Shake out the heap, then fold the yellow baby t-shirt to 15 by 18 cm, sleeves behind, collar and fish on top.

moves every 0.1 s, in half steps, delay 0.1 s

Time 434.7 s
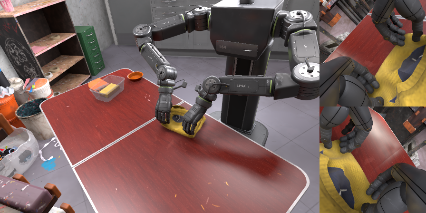C537 R493650420500600499475499403014t512526605i517552605m504553605r489553602l477555592e471585510 L516650403499600499585502552014t512474604i518448605m503447605r489446602l477445592e609596391

hold
R502502500 L502500502
R502502500
R502502500 L502502502
R502502500 L502500500
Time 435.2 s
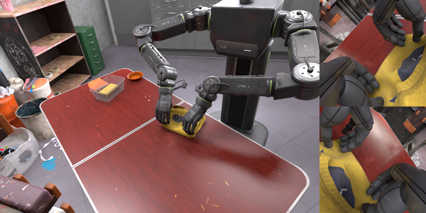C537 R493651420500600499475499403014t512526605i517552605m504553605r489553602l477555592e471585510 L516650403499600499585502552014t512474604i518448605m503448606r489446602l477445592e609596391

R502502500
R502502500 L502500500
R502502500
R502502502
hold
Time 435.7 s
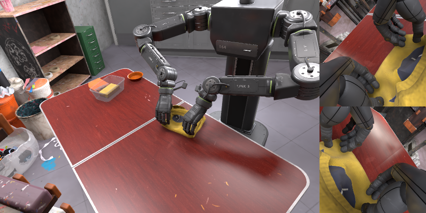C537 R493651420500600499475499403014t512526605i517552605m504552605r489553602l477555592e471585510 L516651403499600499585502552014t512474604i518448605m503448606r489446602l477445592e609596392

Lm500499499
Rm499500500
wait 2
R500500500 Lt501498500i500501500r500504500l500504500
R498500498t501500500 L498500498t501493498i500503499m500501500r500505500l500505500
R497500493m500501501 L497500495t501489497i500505499m500502500
R495500491 L495500491r500503500
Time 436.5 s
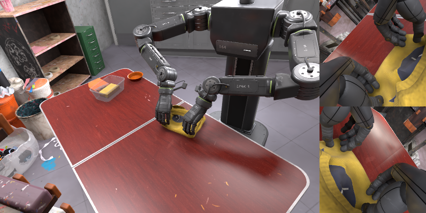C537 R493652420500600499475499403014t513526605i517552605m503552605r489553602l477555592e471586510 L516651403499600499585502552009t513471603i518449605m503448604r489450602l477449592e609596392

R494500489 L494500489t500496499l500501500
R492500487 L492500487t500500501m500501500r500502500l500502500
R490500484 L490500484t500503501i500499500r500502500
R488500482m501501500 L488500484t500504502
R488500482t500500499 L488500482i500499501m500500501r500502500l500501500
